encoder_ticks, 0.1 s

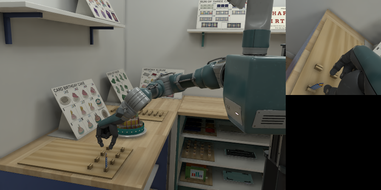R joints 65 50 -80 121 31 -90 90, 521 -149 118, 7 -2 -100, 93 -35 7, 11, tips 15 28 124, 16 65 125, 6 44 74, -10 40 66, -21 40 60. Torso joints 687. Base. Camera 395 751 504, -1 -98 -20, -100 1 2
2790,2619,1137,3426,2396,1024,3077,11,15,28,124,16,65,125,6,44,74,-10,40,66,-21,40,60,687,0,0,2048

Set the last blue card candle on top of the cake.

2776,2609,1133,3418,2379,1020,3083,11,15,28,124,15,65,125,6,44,74,-10,40,65,-21,40,60,688,0,0,2048
